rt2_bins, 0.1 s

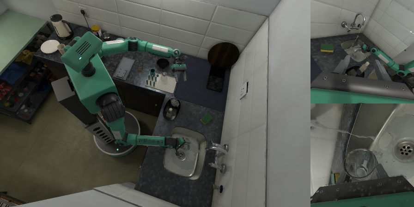R 487 -599 853, 70 -40 -59, -67 -10 -74, 59. L 645 -177 1173, -32 -88 -35, -93 22 30, 69. Base. Camera 79 -659 2223, 24 35 -91, 86 -51 4

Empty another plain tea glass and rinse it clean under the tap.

0 129 120 129 125 115 112 141 128 128 128 128 128 128 95 128 128 128
